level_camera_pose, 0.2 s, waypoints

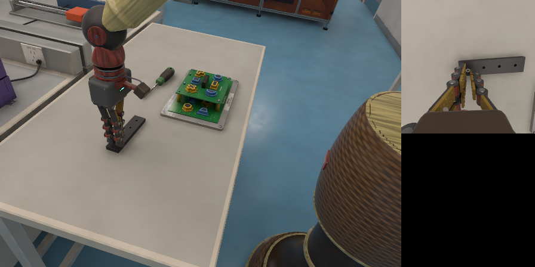R -161 492 537, 0 100 0, 36 0 93, 8. Camera 531, 7 65 76, 99 -11 0
R460623384500600500536500593008

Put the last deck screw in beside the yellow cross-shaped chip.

R460623384500600500536500593006
